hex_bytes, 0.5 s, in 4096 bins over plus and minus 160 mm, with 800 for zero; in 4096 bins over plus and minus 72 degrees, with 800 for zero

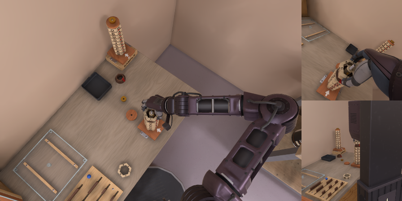R 2 840 227, -11 98 -15, -80 0 60, 53, tips 13 6 104, 20 72 106, 5 72 105, -9 36 47, -18 35 43. Base. Camera 1083, 0 95 32, 100 0 0

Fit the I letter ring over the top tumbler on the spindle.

7ED8008797FA81E7D3869800800800800800800800800800800800800800800800800800800
